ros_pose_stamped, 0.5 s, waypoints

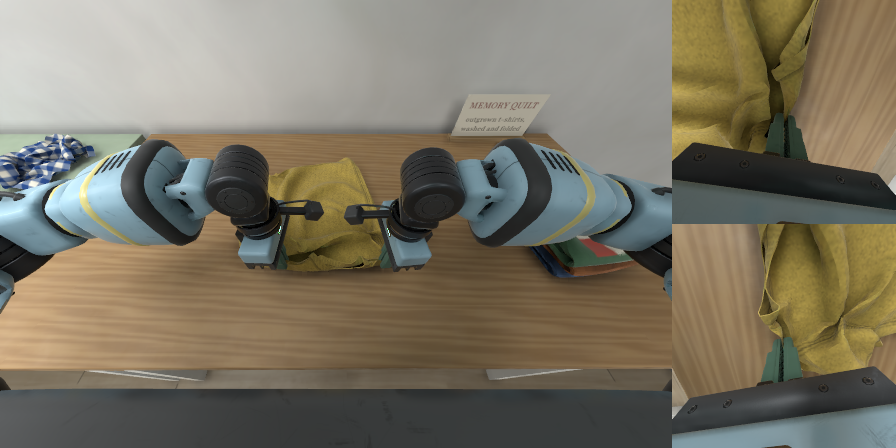R 433 -100 826, 4 8 -100, 99 14 5, 3. L 432 109 825, -1 -7 -100, -100 7 0, 4. Base. Head 0 52. Camera 213 0 1225, 62 0 -79, 0 -100 0
right_pose: {position: {x: 0.4333, y: -0.0996, z: 0.8265}, orientation: {x: -0.655, y: -0.754, z: -0.045, w: 0.012}}
right_gripper: {position: 0.0027}
left_pose: {position: {x: 0.4316, y: 0.1090, z: 0.8253}, orientation: {x: 0.683, y: -0.730, z: 0.022, w: 0.024}}
left_gripper: {position: 0.0037}
base: {forward: 0.0000, left: 0.0000, turn_left: 0.000}
head: {pan: 0.001, tilt: 0.906}

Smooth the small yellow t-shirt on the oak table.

right_pose: {position: {x: 0.4450, y: -0.0997, z: 0.8742}, orientation: {x: -0.660, y: -0.749, z: -0.053, w: 0.003}}
right_gripper: {position: 0.0050}
left_pose: {position: {x: 0.4412, y: 0.1102, z: 0.8751}, orientation: {x: 0.674, y: -0.738, z: 0.045, w: 0.010}}
left_gripper: {position: 0.0000}
head: {pan: 0.004, tilt: 0.906}
